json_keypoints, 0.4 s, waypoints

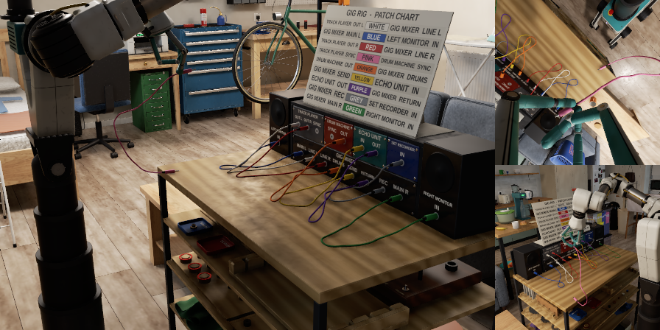R 406 126 292, 32 -6 -95, -21 97 -13, 27, tips 0 -10 174, -37 -22 123, -5 4 172. Base. Camera -212 -1421 569, 45 84 -31, 88 -48 -2
{"arm": {"points": [367.3, 132.9, 405.6, 410.7, 103.0, 295.2, 400.7, 148.8, 289.0], "thumb": [0.0, -9.9, 173.9], "index": [-37.5, -21.6, 122.6], "middle": [-5.4, 4.3, 172.4]}, "base": [0.0, 0.0, 0.000]}

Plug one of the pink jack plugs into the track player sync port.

{"arm": {"points": [442.0, 49.7, 362.9, 487.7, 26.1, 252.3, 473.8, 67.7, 246.5], "thumb": [0.0, -8.1, 173.1], "index": [-37.5, -21.4, 122.9], "middle": [-3.7, 0.2, 170.6]}, "base": [0.0, -0.1, 0.000]}
